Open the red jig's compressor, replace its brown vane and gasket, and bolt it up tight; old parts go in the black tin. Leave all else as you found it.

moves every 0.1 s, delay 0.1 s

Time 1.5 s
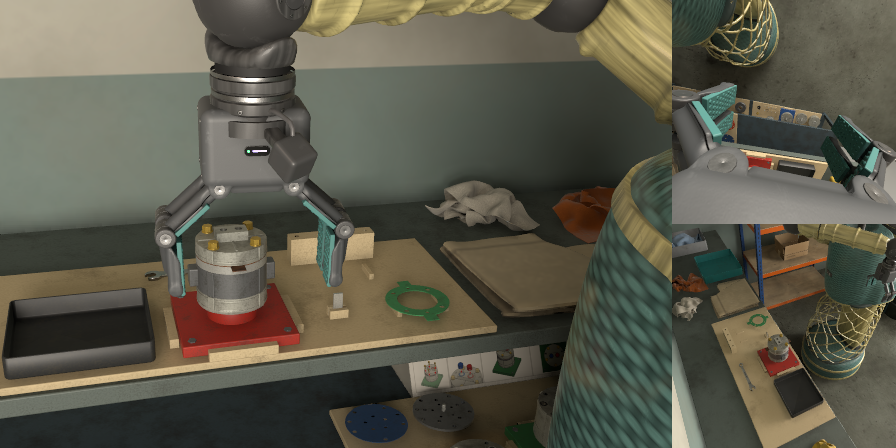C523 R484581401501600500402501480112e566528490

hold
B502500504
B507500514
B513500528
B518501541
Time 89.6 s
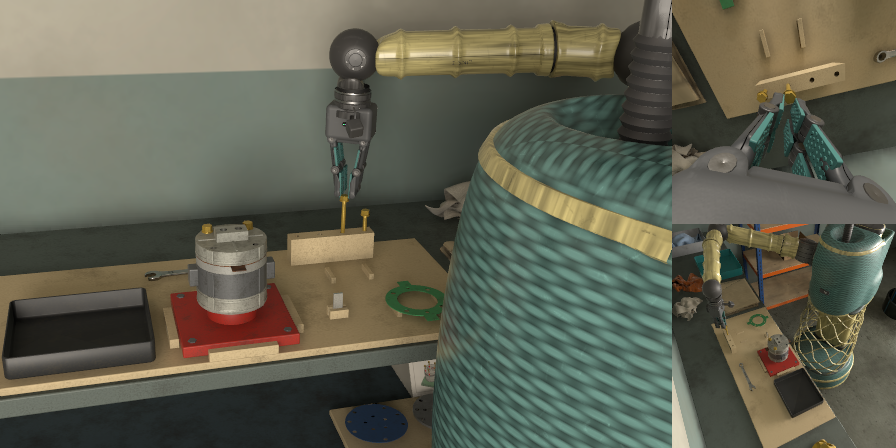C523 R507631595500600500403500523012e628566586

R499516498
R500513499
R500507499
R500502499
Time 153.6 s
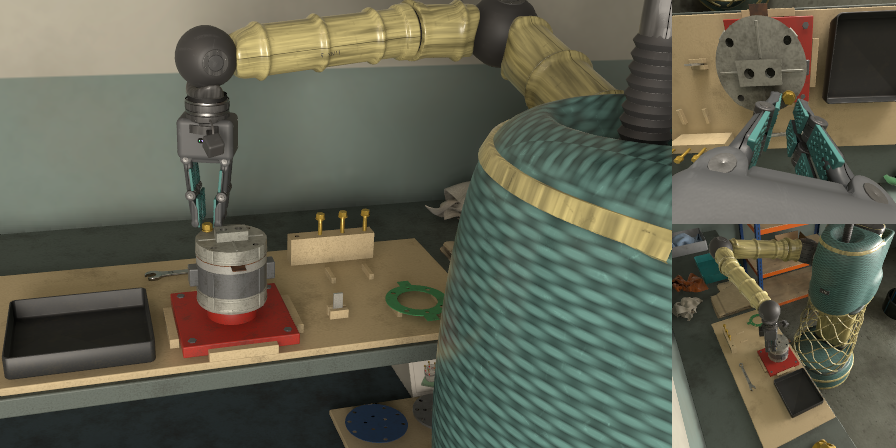C523 R454621536500600500401500512019e566557581

R495500500500473500500
R491500500500454500500
R490500498501450500500
R491500496501449500500e490511500
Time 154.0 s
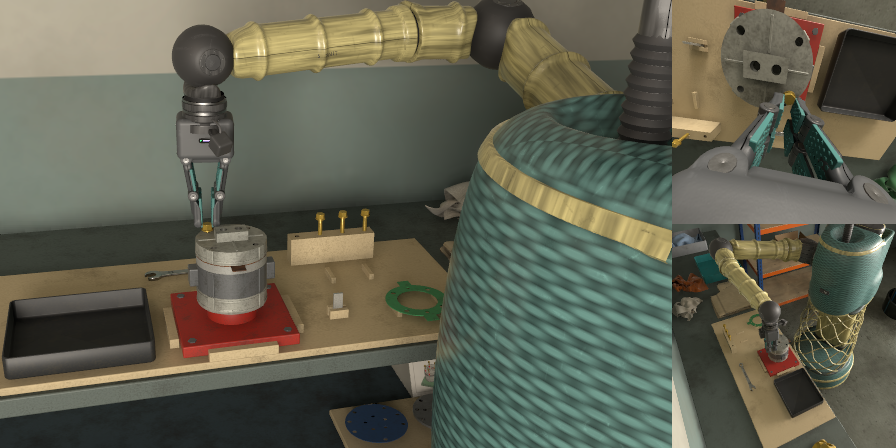C523 R452621535500600500403500474012e565558581

R491500495500448500500e489513500
R493500493500448500500e491511500
R494500492500448501500e493510500
R496500491500448501500e494509500
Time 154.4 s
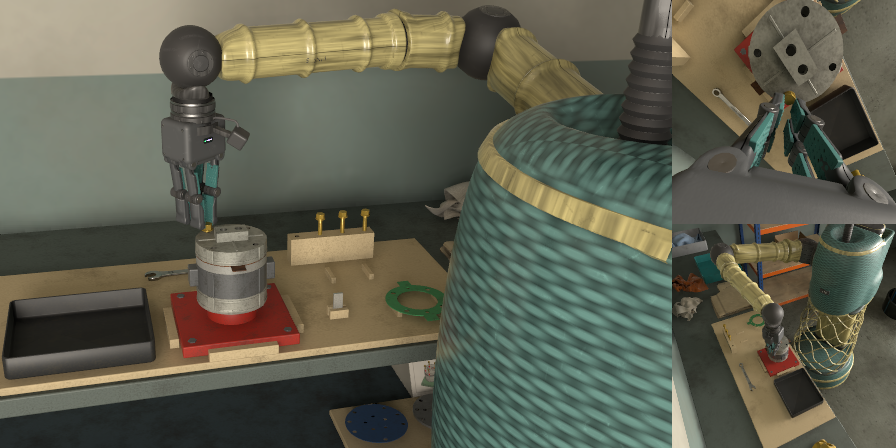C523 R449621533500600500450500413012e561562581

R498500490500447501500e496510501
R500500490500447500500e496510501
R500500494500471500510
R500500502499515500507
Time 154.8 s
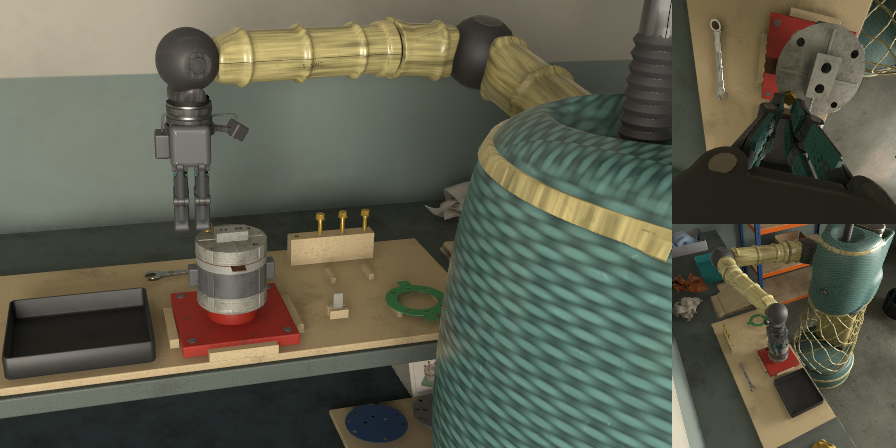C523 R449621529500600500524500403012e558566581

R500500508499544500500
R501500510500552500500
R503500509500553500500e508493501
R505499508500552501500e508494501
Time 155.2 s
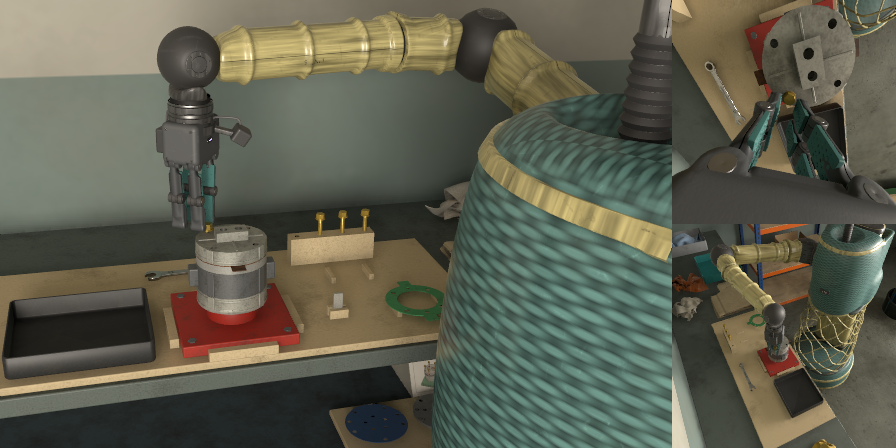C523 R449621532500600500463500407019e560563581

R506499507500552501500e509493501
R507499505499551500500
R508500503499551500500
R509499502500551500500
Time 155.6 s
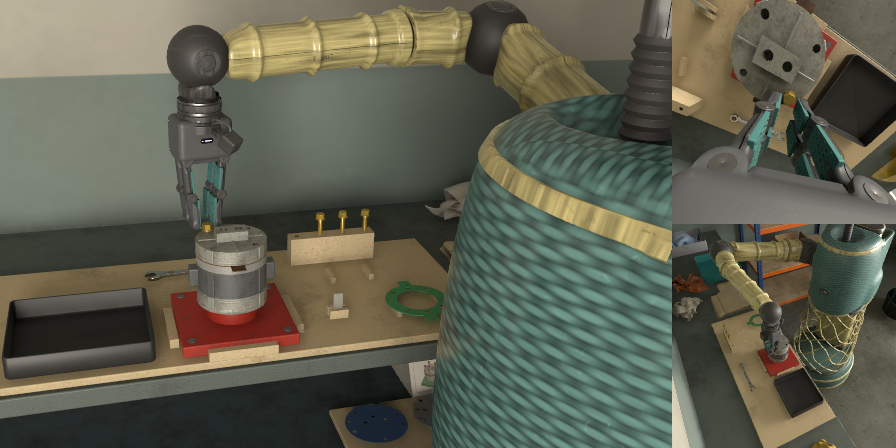C523 R452621535500600500408500461019e563560581

R510500501500550500500
R507500499499539500488
R500500499499503500500e500503501
R493499500500467500500e493511501
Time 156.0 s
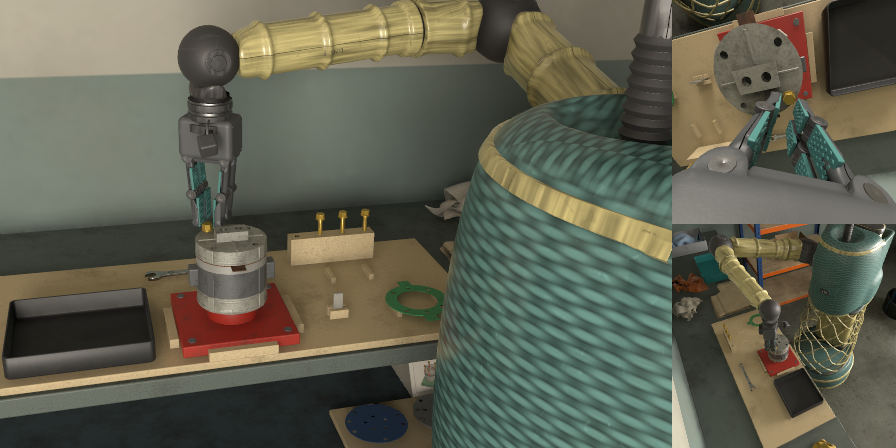C523 R455621535500600500402500521019e567555581

R490500500501452500500e492512501
R491500497501449500500
R492499495501449500500
R492500495501449500500
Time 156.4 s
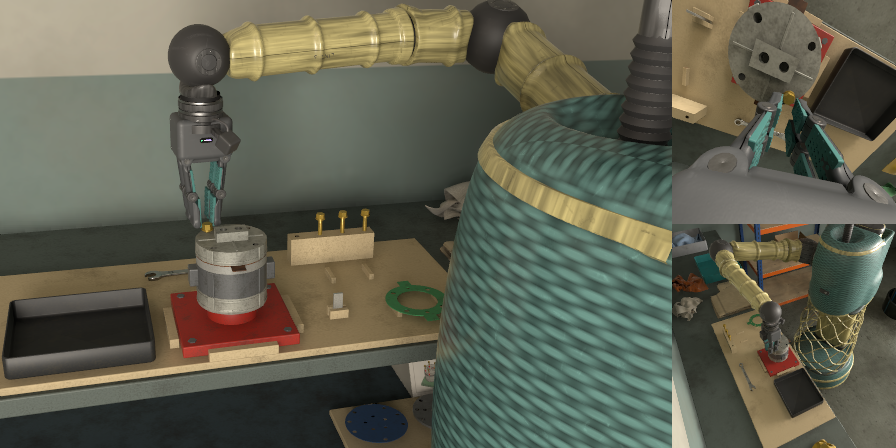C523 R451621535500600500413500451014e564560581

R493500493500448500500e491511500
R495500491500448500500e491512500
R497500490500449500500e493510500
R499500490500449500500e495508500
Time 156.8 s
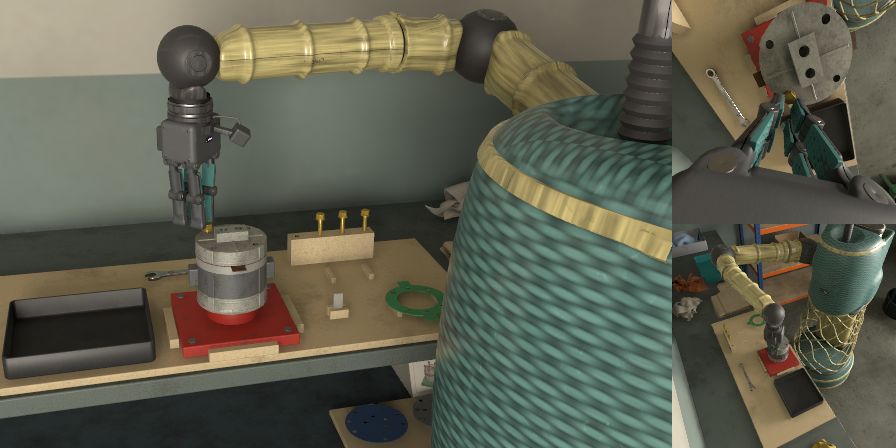C523 R448621531500600500473500404012e560564581

R501500491500452500500e498508501
R501500494500471500500
R501500498500490500500
hold
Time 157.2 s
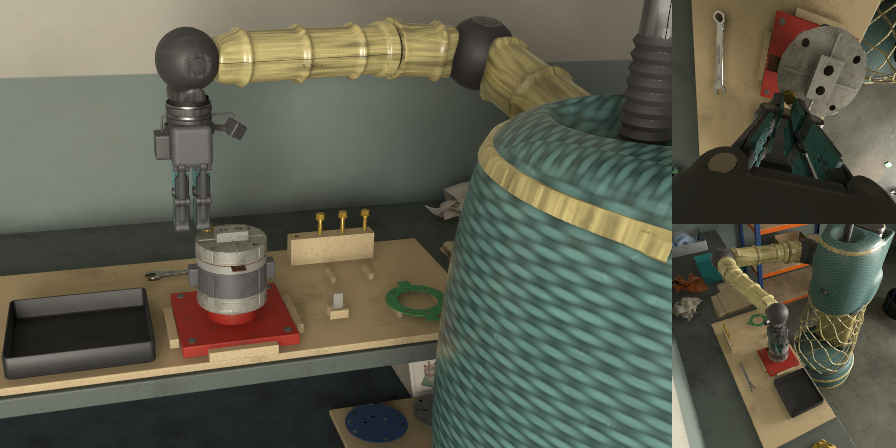C523 R448621528500600500528500404012e558567581

hold
R500500504499524500510
R500500509499547500507
R501500510500553500500e505493500
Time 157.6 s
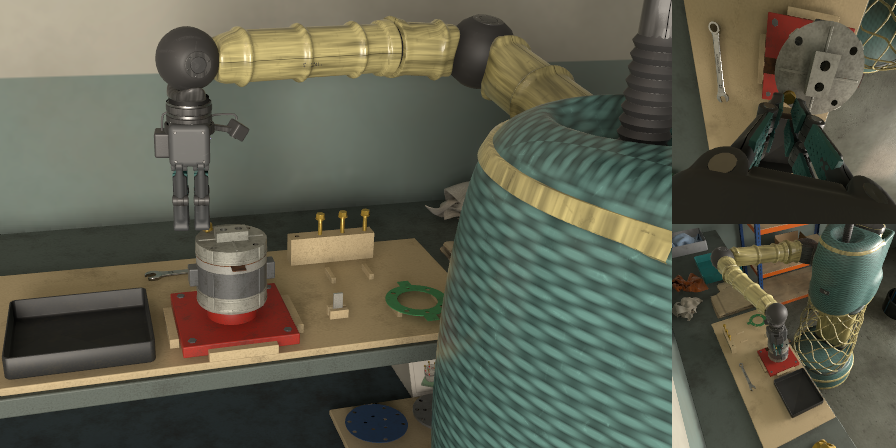C523 R448621530500600500505500400020e558566581

R502499509500552500500e507494501
R504500508500552500500e508492501
R506500507500551500500
R507499505500551500500
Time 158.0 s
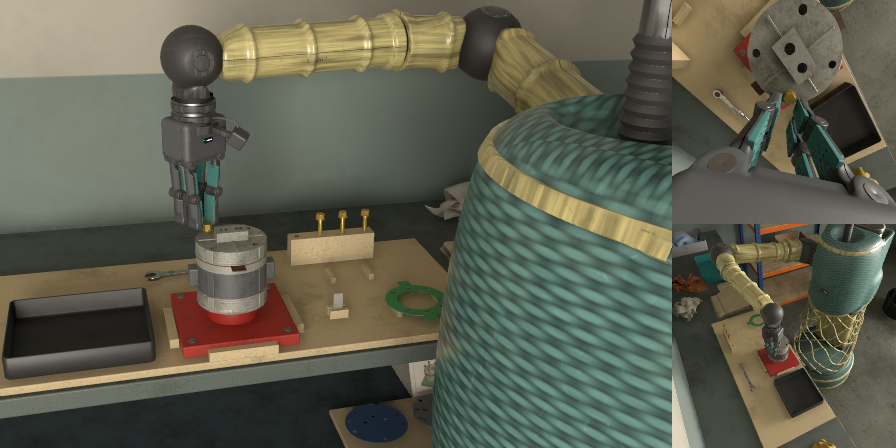C523 R450621534500600500432500427019e561563581

R508500504499552500500
R509499503499551501500e511492501
R510500501500550500500e511492501
R508499499500543500488e508492500
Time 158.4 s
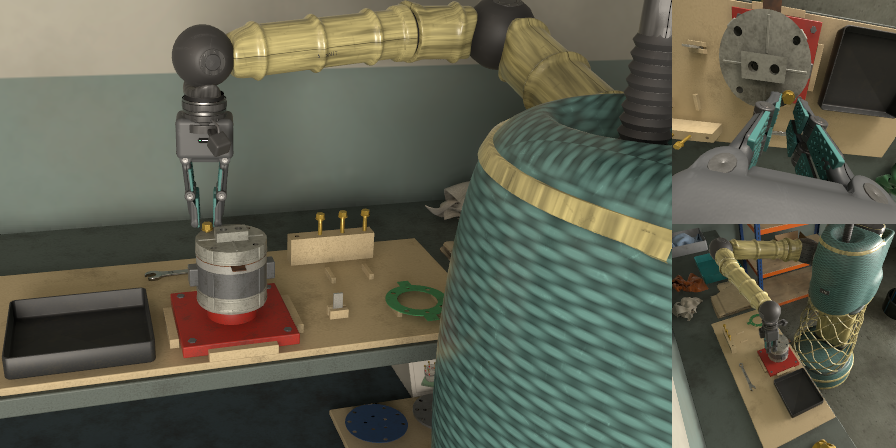C523 R453621536500600500400500496019e565558581

R501499499500508500500
R494500500500470500500
R490500499500453500500
R490500498501449500500
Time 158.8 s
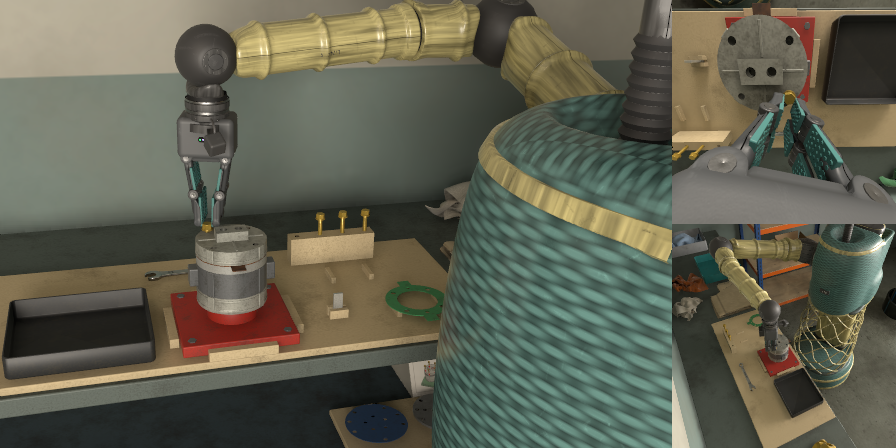C523 R453621536500600500400500491012e566557581

R490500496501449500500e489512500
R491500494500449500500e490512500
R493500493500449500500e492511500
R494500491500448501500
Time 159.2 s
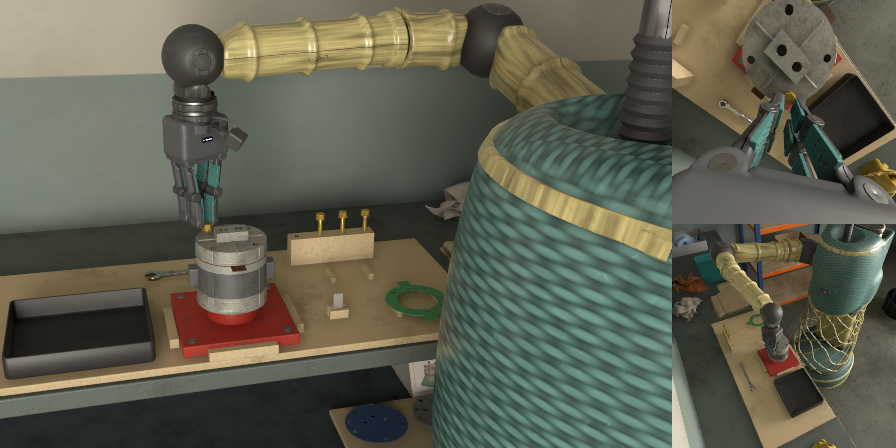C523 R450621534500600500435501424012e562561581

R496500490500447501500
R498500490500447500500
R500500490500447500510e496511501
R500500495500475500507
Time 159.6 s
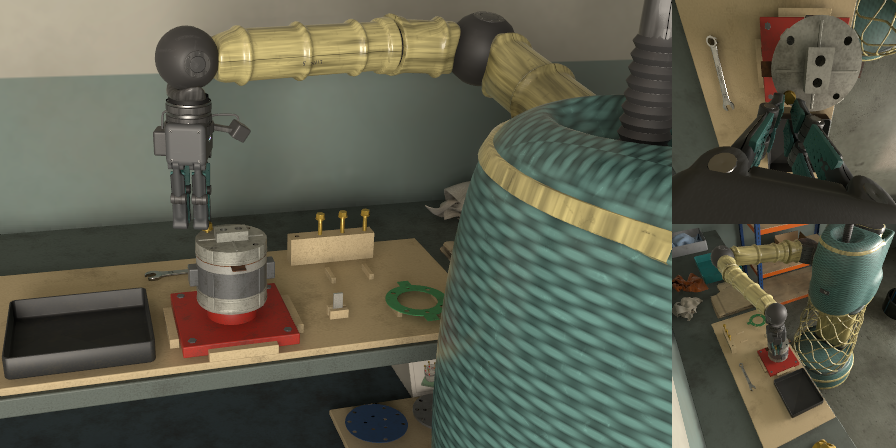C523 R448621529500600500511500401012e558565581

R500500503499519500500
R500500508499546500500
R501500509499553500500
R503499509500553500500e507493501
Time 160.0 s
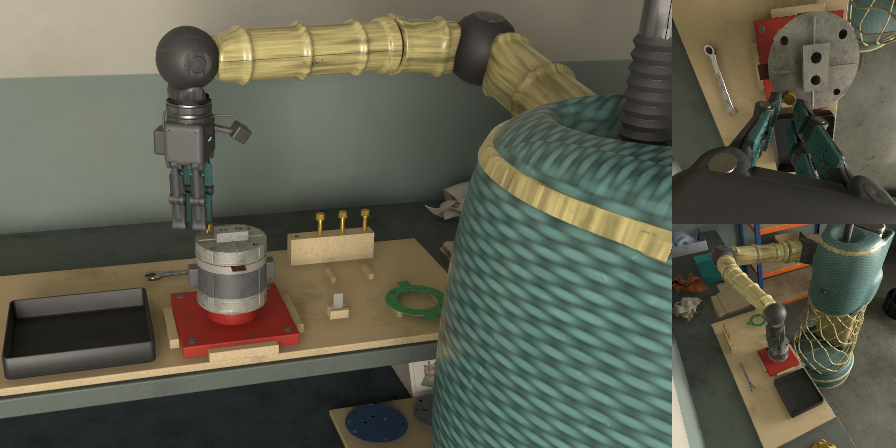C523 R448621531500600500480500402019e559565581

R505499509500552500500e508494501
R506500507500552501500e510492501
R508500505500551501500e510491501
R509500503499551500500e509490500
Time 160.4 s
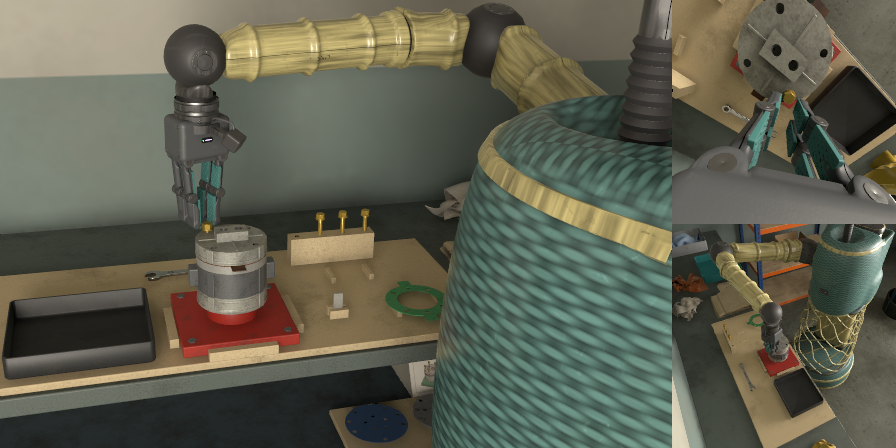C523 R451621535499600501416500446019e562561581

R509499502499550500500e509490500
R509499501500549500500e509491500
R507499499500537500488e505492499
R500500499500499500500
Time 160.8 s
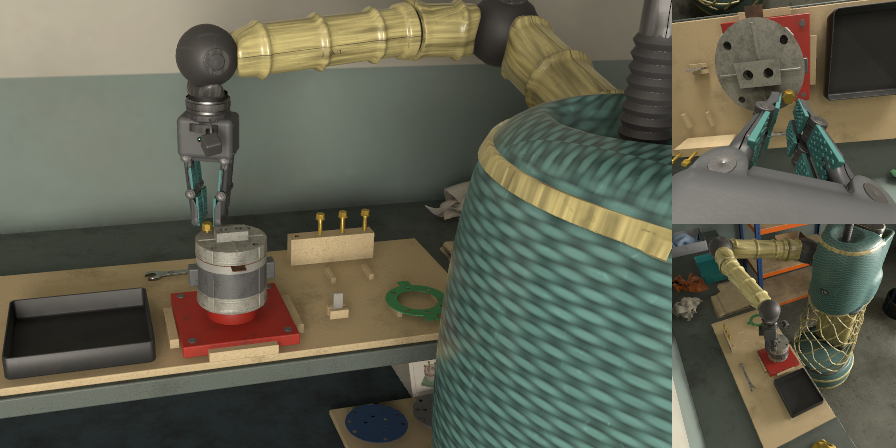C523 R455621536500600501401500516019e566557581

R493500500500465500500
R490500499500452499500
R490500497500448500500
R490500495500448500500e491513501
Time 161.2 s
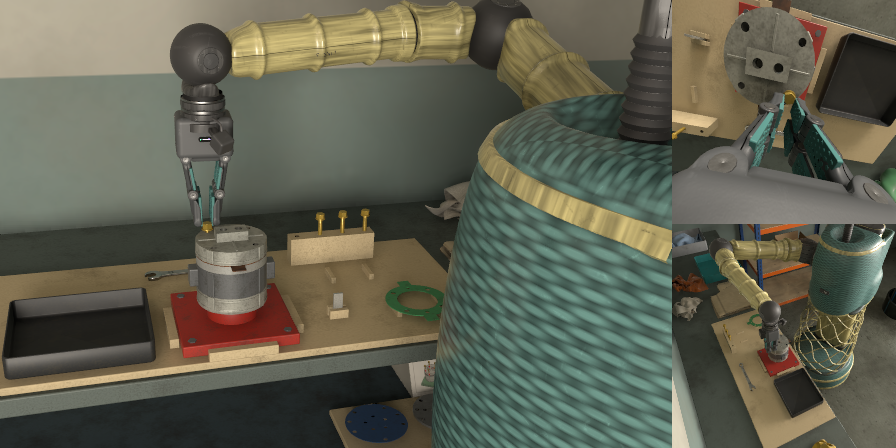C523 R452621535501600500405501468012e565558581

R491500494501448501500e490513500
R493500492500448501500e492511500
R495500491500448501500e493510500
R497500490500448500500e494508500
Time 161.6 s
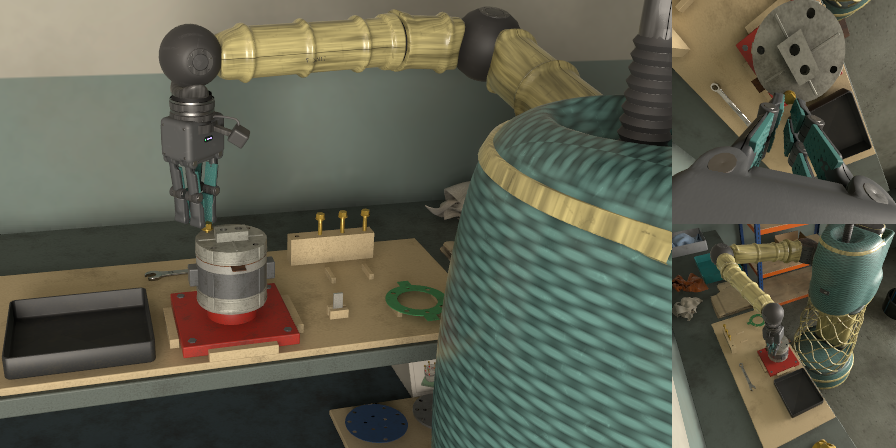C523 R449621532500600500456500410012e560563581

R498500490500449500500e494509500
R500500491500454500500e497509501
R501500495500473500500
R500500498499491500500
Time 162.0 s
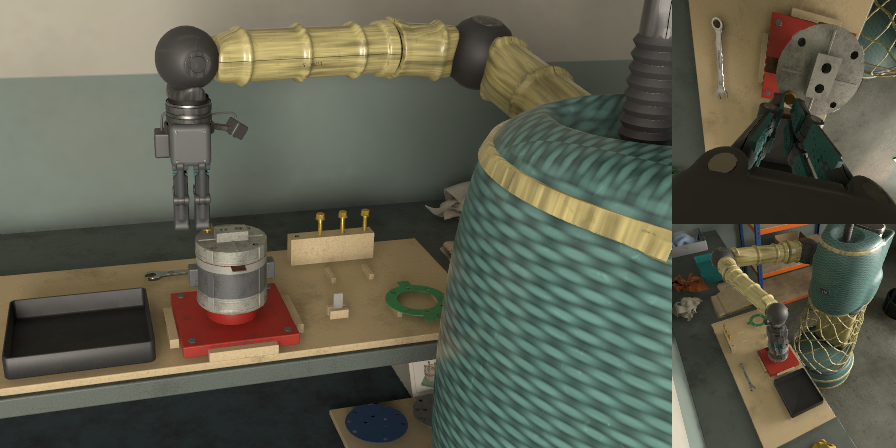C523 R448621529500600500525500403012e558566581

hold
hold
R499500504500522500510
R499500508500544500507
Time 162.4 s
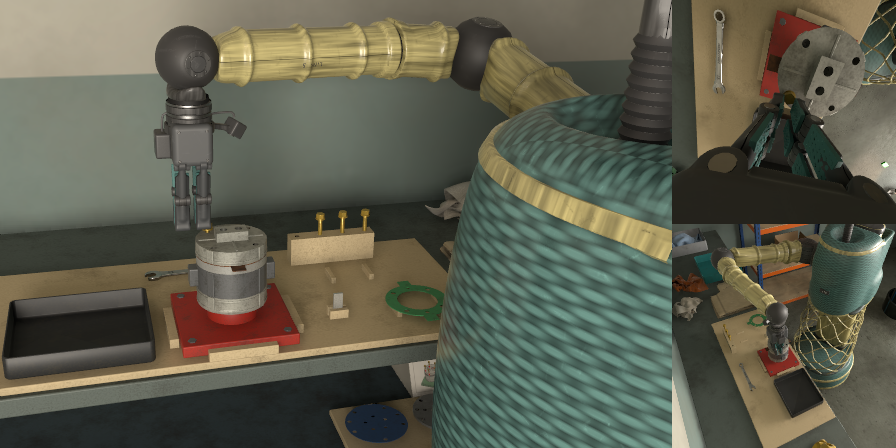C523 R448621529500600500524500403012e558567581

R501500509500551500500e507493501
R503500509500552501500e507494501
R504500509500552500500e508493501
R506500507499551500500
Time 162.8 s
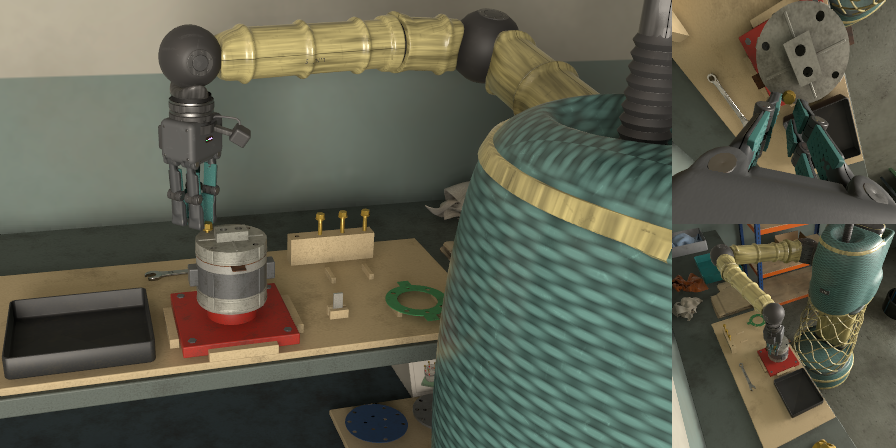C523 R449621533500600500449500414019e560564581

R507499505500551500500
R508499504500551500500
R509499502500551500500
R510500501499551500500e510493501
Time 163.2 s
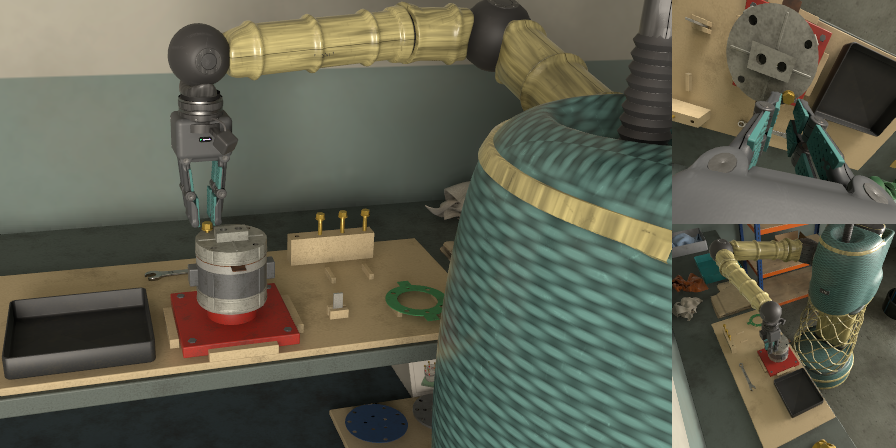C523 R452621535500600501403500475019e564559581

R508500500499545500488
R502500500500511500500
R495500499501473500500
R490500499500454500500
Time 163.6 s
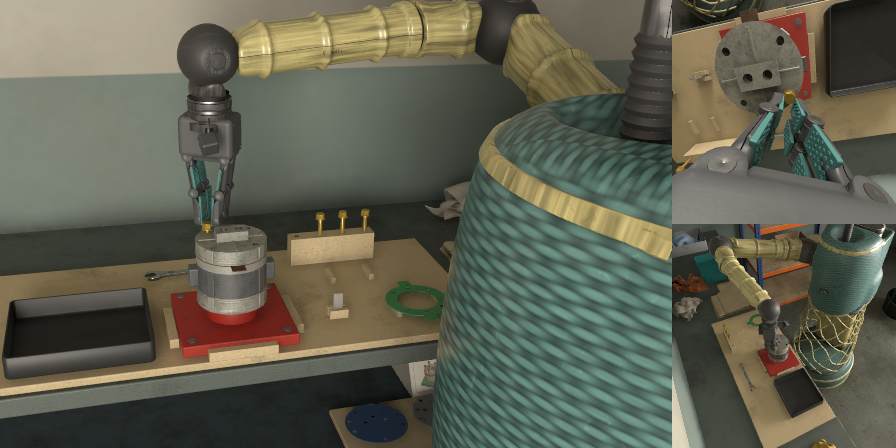C523 R454621536500600501401500511012e567556581

R490500497500449500500e491513501
R490500495500449500500e491514501
R491500494500449500500e491511500
R493500492500448501500e492510500
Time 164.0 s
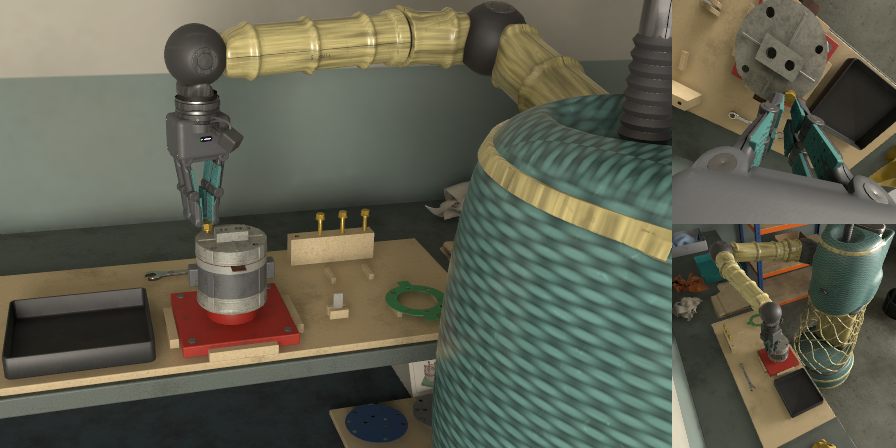C523 R450621535501600500420501440012e563561581

R494500491500447501500e493510500
R496500490500447500500e493510500
R498500490500447500500e494509500
R501500490500447500500e497509501
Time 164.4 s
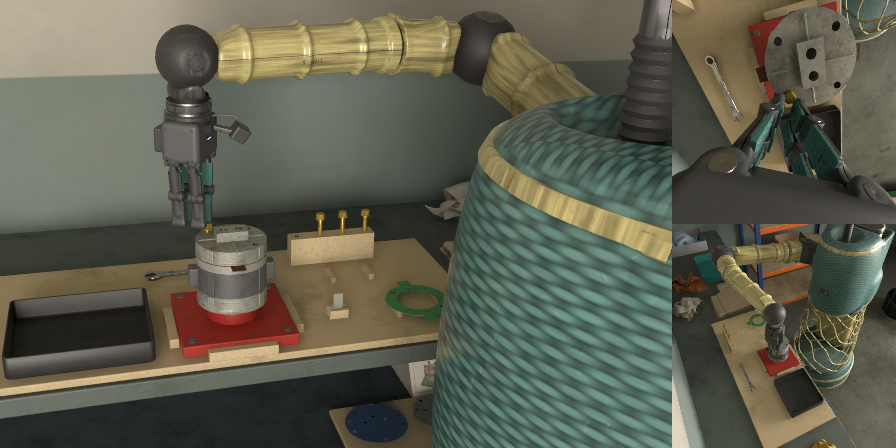C523 R448621531500600500488500401012e559564581

R501500494500471500510
R500500502499514500507
R500500508499544500500
R501499510499553500500
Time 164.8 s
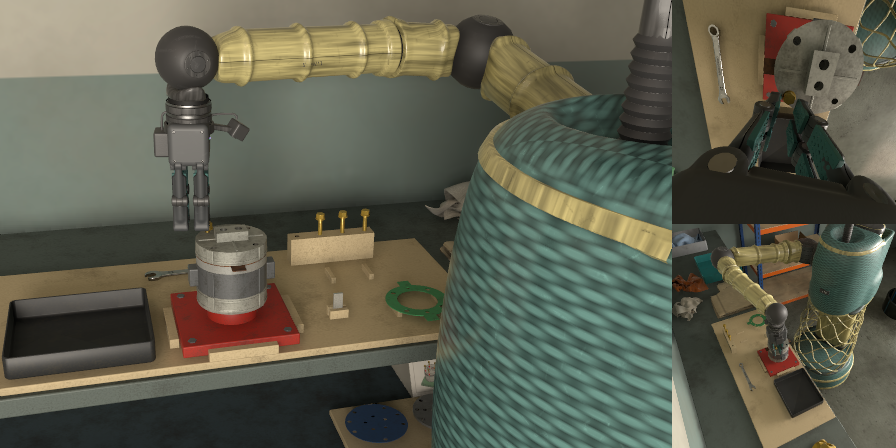C523 R448621530500600500503500400019e558566581

R503499509500553500500e507494501
R505500508500552500500
R506500507500552500500
R508499505500552501500
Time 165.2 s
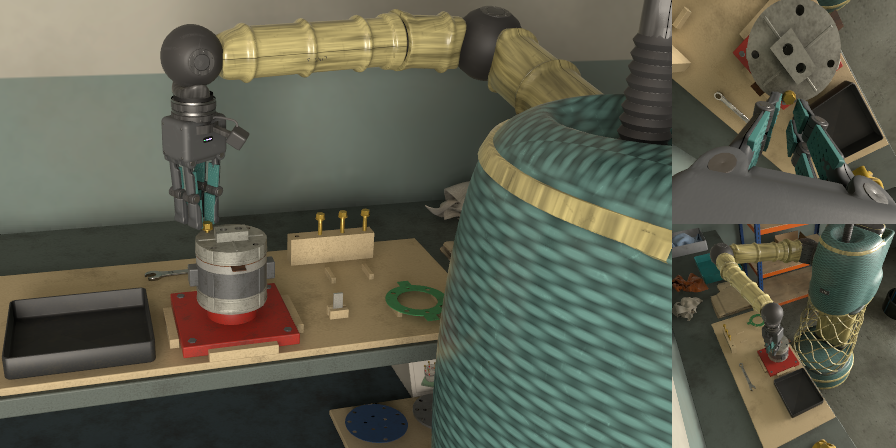C523 R450621534500600500430500429019e561563581

R509499503500551500500
R509499502499550500500e510493501
R508500501499549500500e509494501
R507500500500539500488e507493500
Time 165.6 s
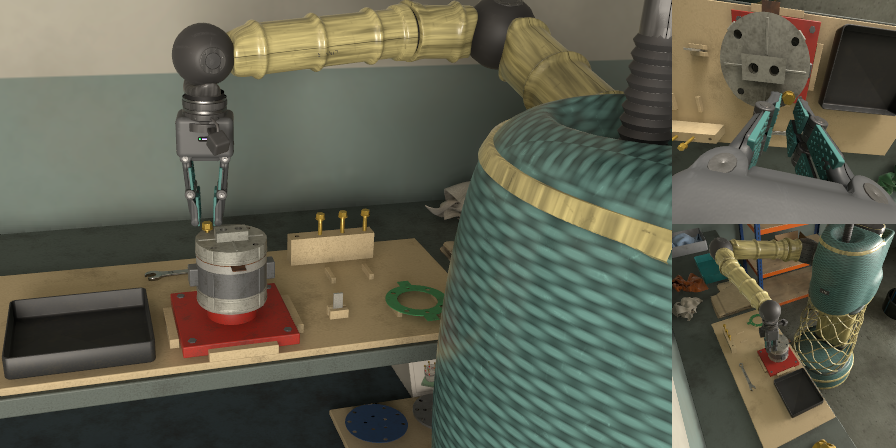C523 R454621535500600500400500498019e565558581

R501499499500503500500
R494500499500468500500
R490500499500452500500
R490500497501448500500
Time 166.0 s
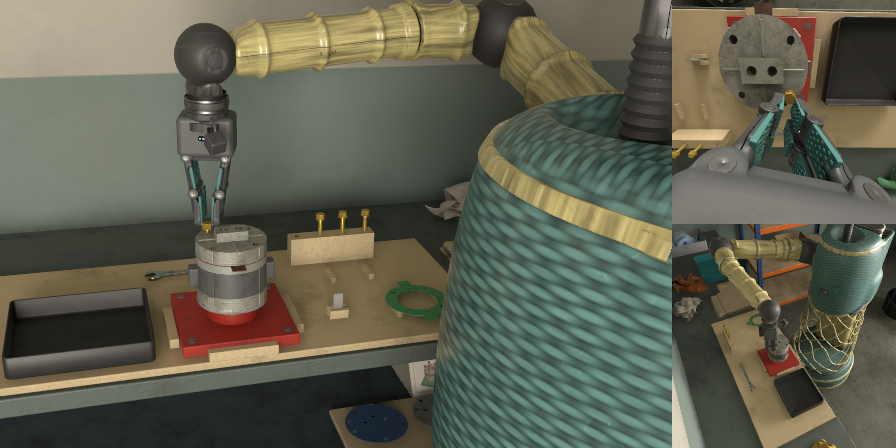C523 R453621536500600500401500490012e566557581

R490500495501448500500e489512500
R491500494500448500500e489514500
R493500492500448500500e491512500
R495500491500448501500
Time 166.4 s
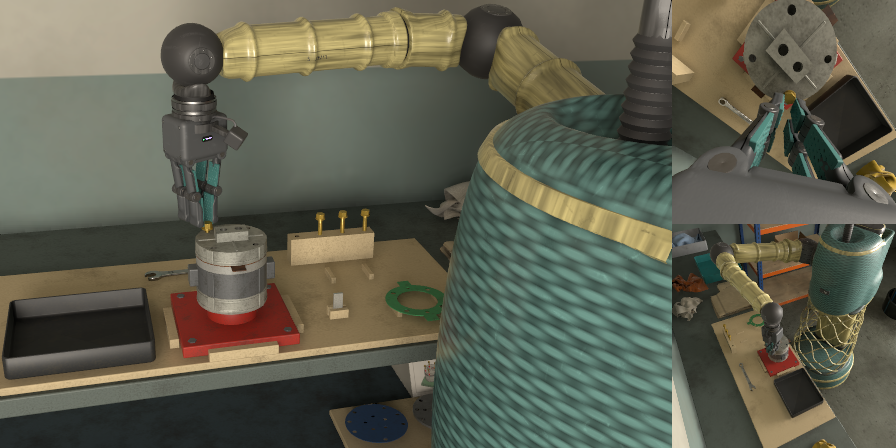C523 R449620534501600501438501422012e561562581

R497500491500448500500
R498500490500448500500
R500500491500452500500
R501498494500470500500e499506501
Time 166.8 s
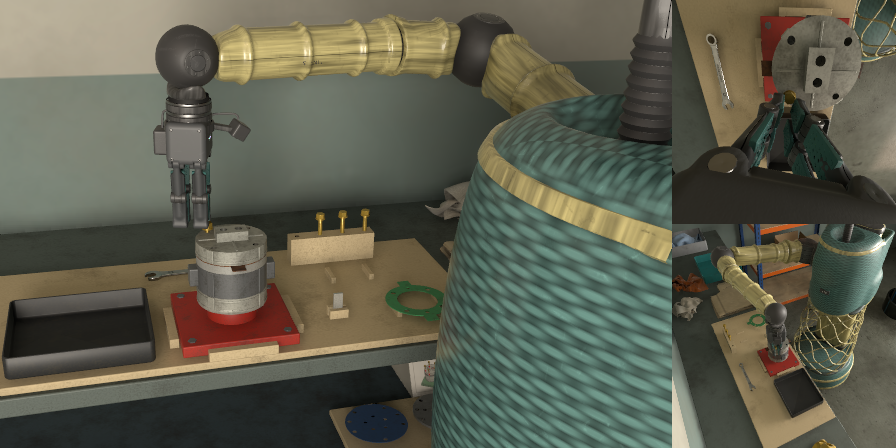C523 R448620529500600500511500401012e559565581

R501497498e499502500
R500497500e500500500
hold
hold
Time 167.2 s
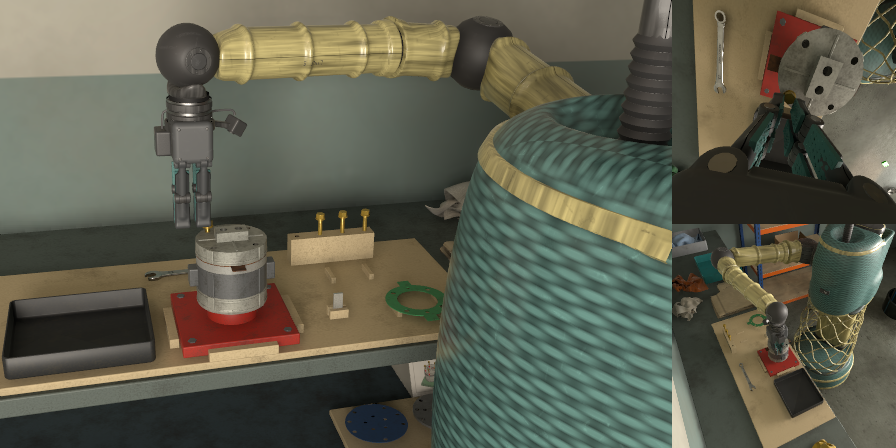C523 R449620529500600500528500404012e558567581

hold
R500494499
R500486499
R500477499
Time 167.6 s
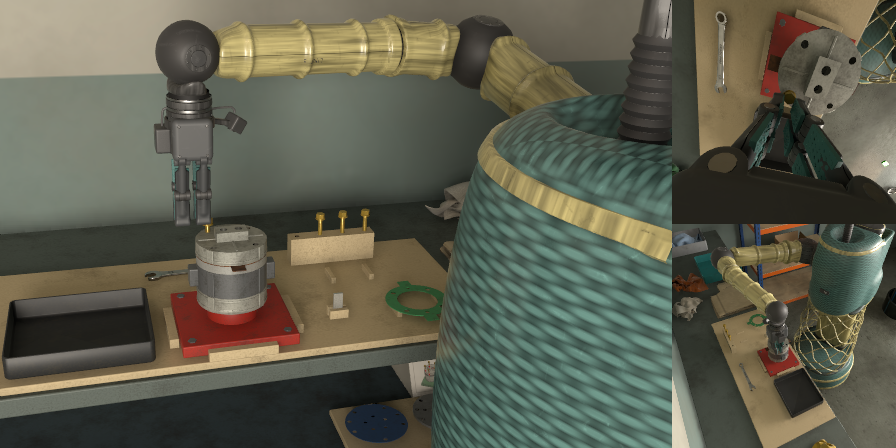C523 R449618528500600500528500404012e558566581

R500470500
R500461500
R501455502500501500500
R509459514500508500500
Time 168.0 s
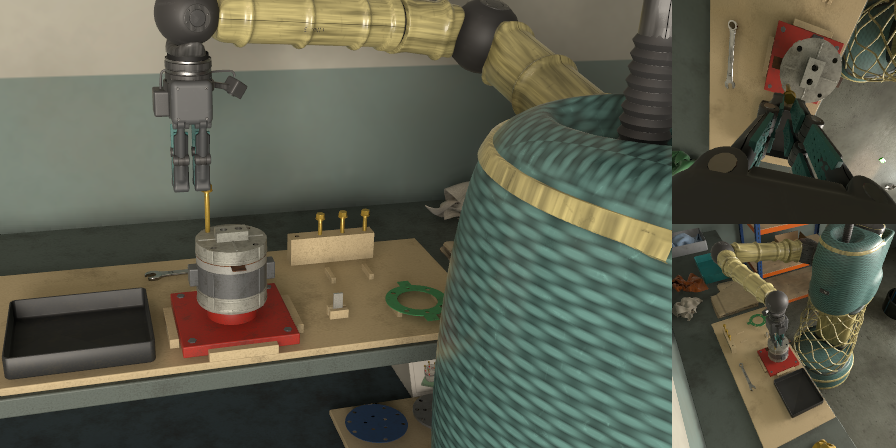C523 R449603529500600499528500404012e559559579

R518469529500515499500e523489504
R524483542500521500500
R526495547500525500500
R527500548500527499500
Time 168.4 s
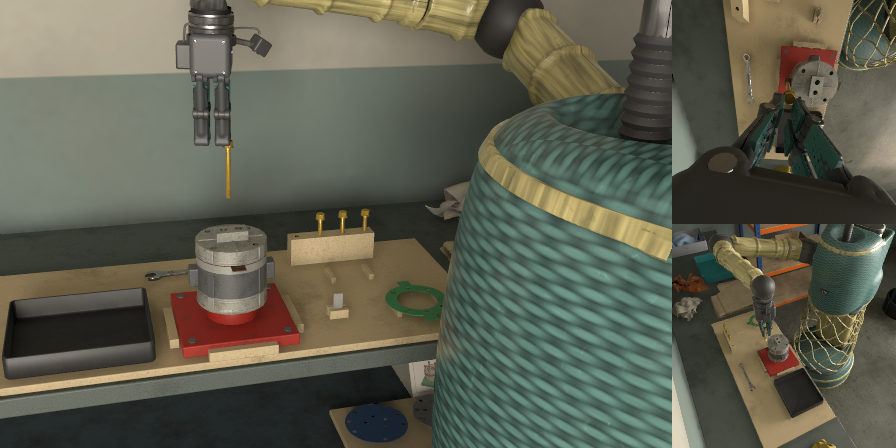C523 R456592543499600500502500400012e568554581

R527500547500526499500
R527502548501527500500
R527506548501529500500e533508506
R526514545500531499500
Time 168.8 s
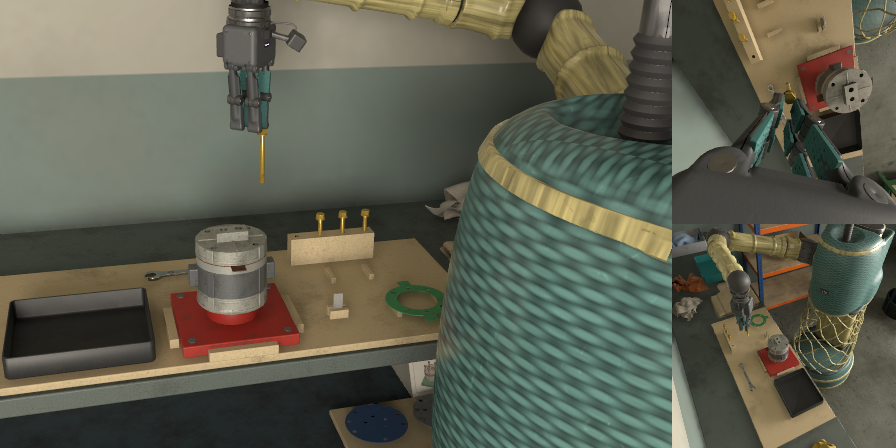C523 R468593565500600500461500408012e584554584

R523523542500531499500
R519534534500520500500
R515542526501507500500
R509545516
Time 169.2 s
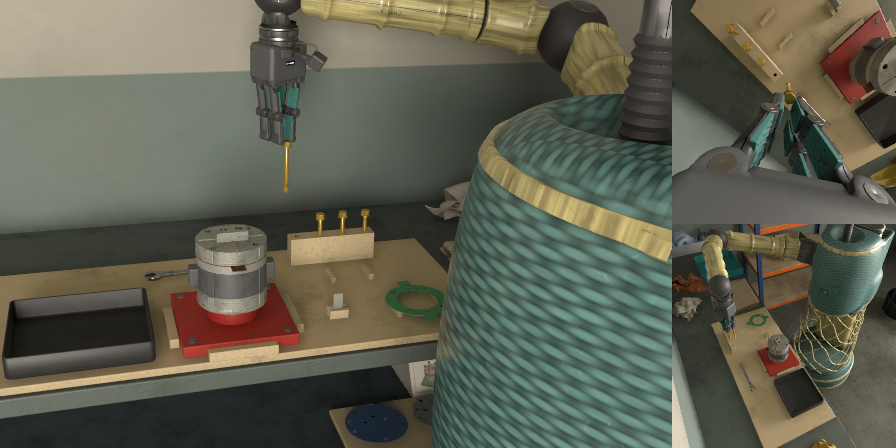C523 R477605582500600500431500427012e596560587

R503542507
R501533501
R500523499
R500512499
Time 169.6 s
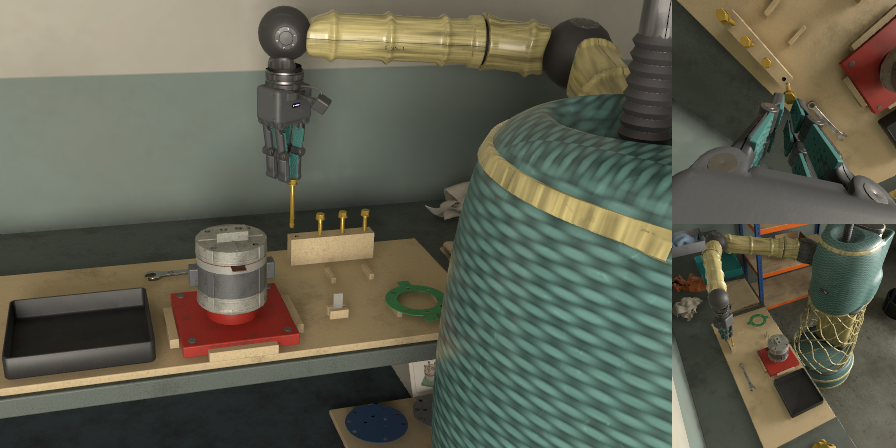C523 R479622586501600500431501427012e600567589

hold
hold
hold
R501500500e501505501
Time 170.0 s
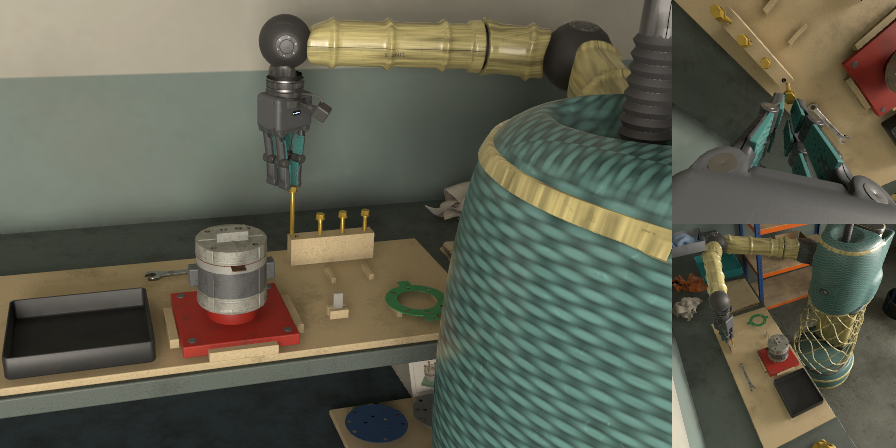C523 R479624585500600500431501427012e600568589

R503501501
R505502502
R505501501
R503501500
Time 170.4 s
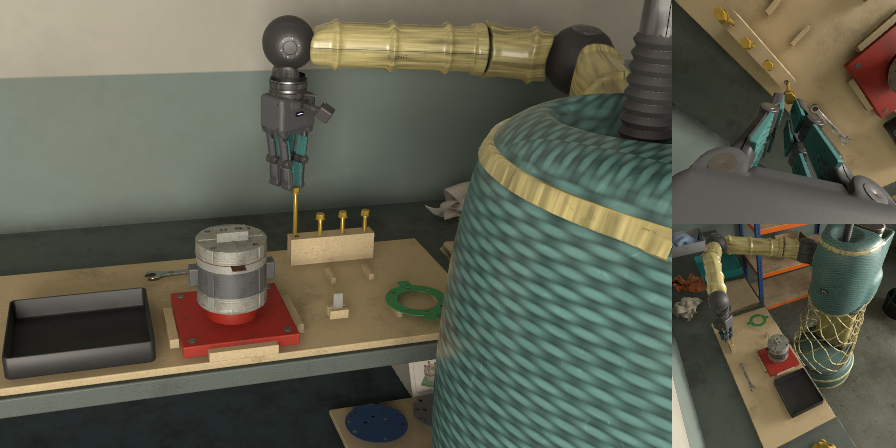C523 R480624586500600500431501427012e601570589

R501503500
R500504500
R500504500
R500503499
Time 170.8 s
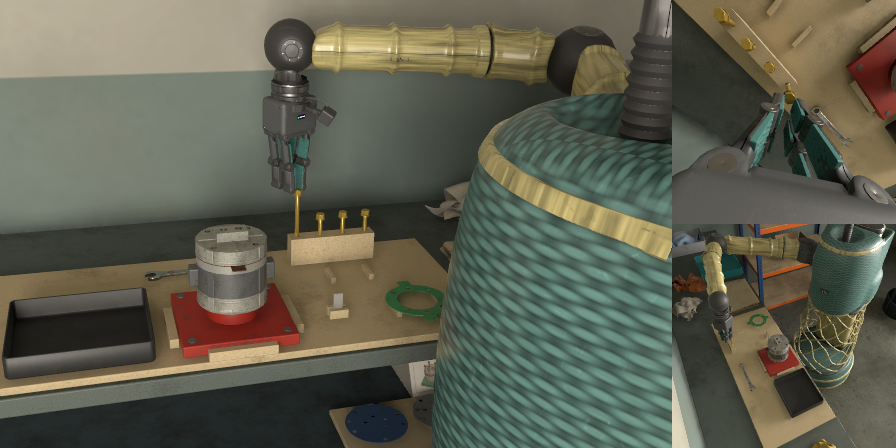C523 R481626587501600500431501427012e602570589

hold
hold
R499501500
R500507500
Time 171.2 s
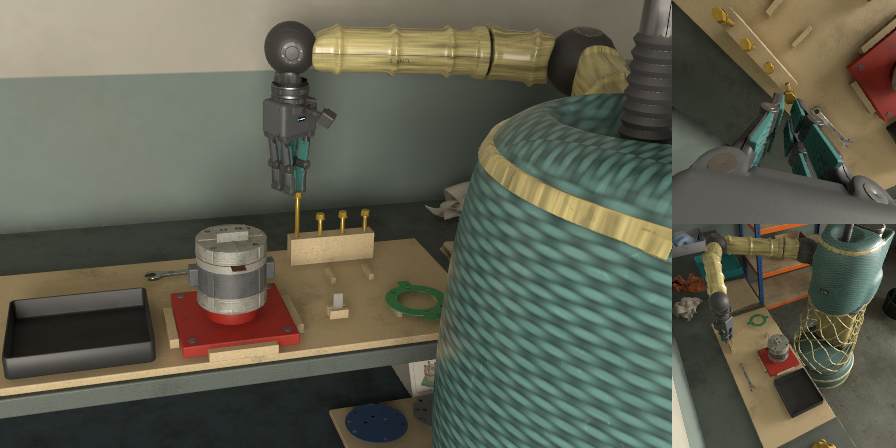C523 R481627586500600500431501427012e602570589

R500514499
R500518499
R500519499
R500516499
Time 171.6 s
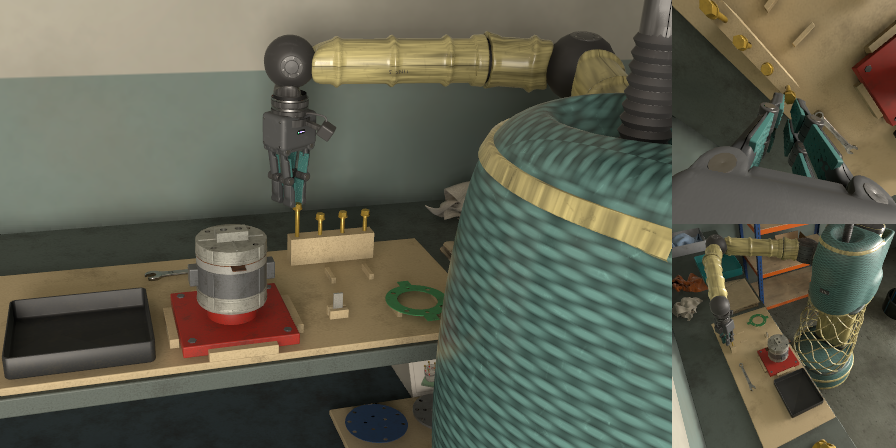C523 R481633586501600500432501427012e602572590

R501513499
R501507499
R500502499
hold
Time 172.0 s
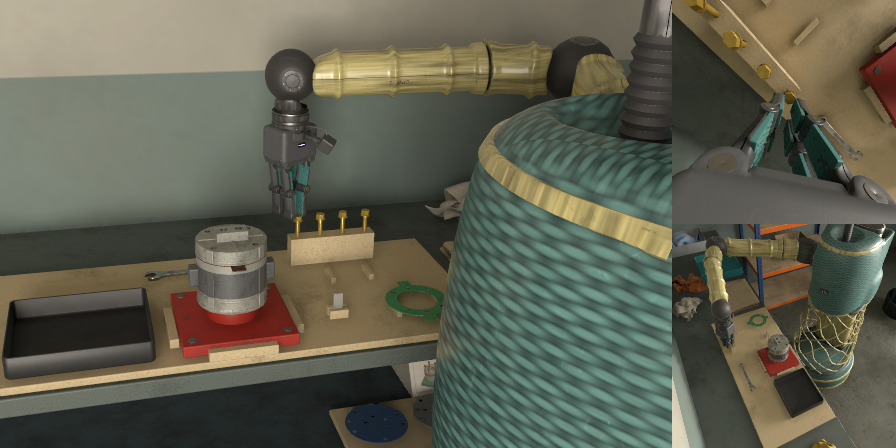C523 R481638586500600501432501427012e602574590

hold
R500501499499500500510
R500501499499500500507
hold
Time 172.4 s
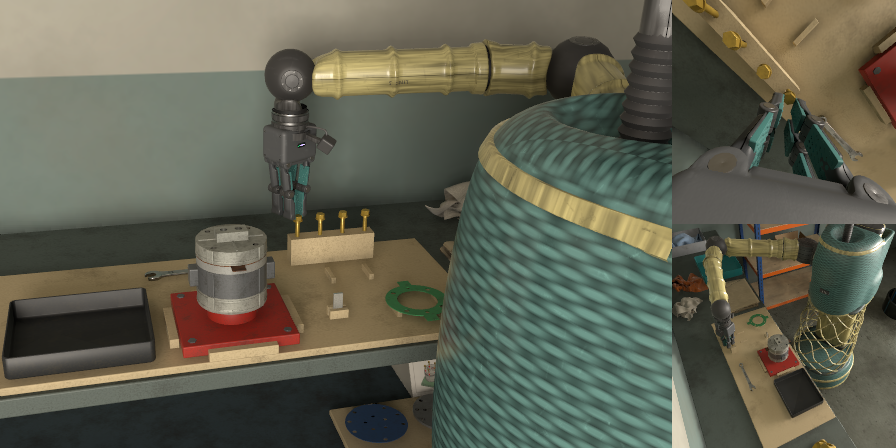C523 R481638586501600500432501427020e602575590

hold
R500496500
R500492500
R499482498
